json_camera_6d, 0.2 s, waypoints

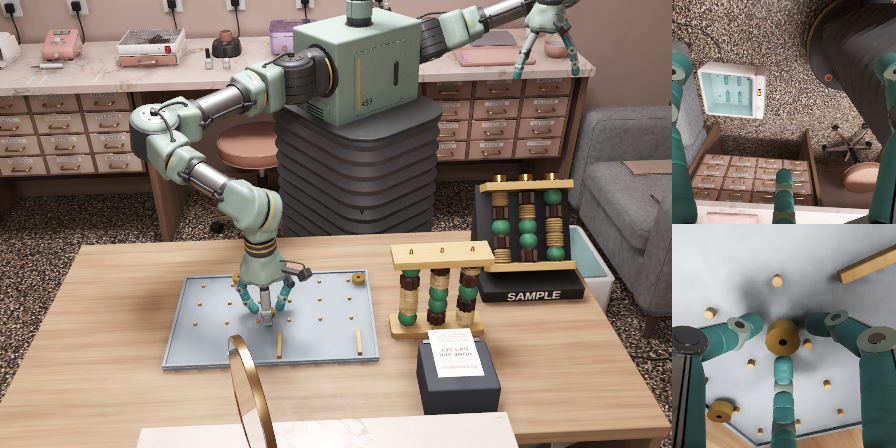R -138 173 1271, 2 84 54, -80 34 -50, 40, tips 0 -28 147, 24 14 147, -24 13 147. L 485 -376 1516, 2 84 55, -78 35 -52, 142, tips 0 82 147, 71 -41 147, -71 -41 147. Base. Camera 859, -2 -84 -54
{"right": {"position": [-0.138, 0.173, 1.271], "rotation": [0.605, 0.422, -0.675, -0.796, 0.342, -0.500], "gripper": 0.040, "thumb": [0.000, -0.028, 0.147], "index": [0.024, 0.014, 0.147], "middle": [-0.024, 0.013, 0.147]}, "left": {"position": [0.485, -0.376, 1.516], "rotation": [0.624, 0.417, -0.661, -0.781, 0.352, -0.516], "gripper": 0.142, "thumb": [0.000, 0.082, 0.147], "index": [0.071, -0.041, 0.147], "middle": [-0.071, -0.041, 0.147]}, "base": [0.000, 0.000, 0.000]}

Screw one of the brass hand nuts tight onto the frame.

{"right": {"position": [-0.138, 0.173, 1.271], "rotation": [0.605, 0.422, -0.675, -0.796, 0.342, -0.500], "gripper": 0.029, "thumb": [0.000, -0.022, 0.147], "index": [0.019, 0.011, 0.147], "middle": [-0.019, 0.011, 0.147]}, "left": {"position": [0.485, -0.375, 1.516], "rotation": [0.624, 0.416, -0.661, -0.781, 0.352, -0.516], "gripper": 0.142, "thumb": [0.000, 0.082, 0.147], "index": [0.071, -0.041, 0.147], "middle": [-0.071, -0.041, 0.147]}, "base": [0.000, 0.000, 0.000]}
